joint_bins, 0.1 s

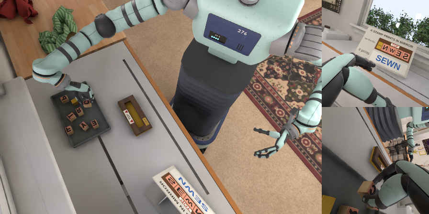R joints 46 55 -17 54 148 -132 -89, 512 -401 844, 29 26 -92, -62 78 3, 14, tips 13 21 104, 13 58 105, 5 37 59. L joints -33 41 11 132 108 -27 17, 329 272 882, 33 -87 -36, -94 -33 -9, 81, tips 13 10 103, 18 -89 104, 3 -89 105. Torso joints 218. Base. Camera 731 44 1673, -39 -18 -90, -50 87 4

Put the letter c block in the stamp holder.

116 131 134 150 123 144 137 34 128 128 128 128 128 128 128 128 128 128 128 128 128 128 128 128 255 128 128 128 128 128 128 128 128 128 128 128 128 128
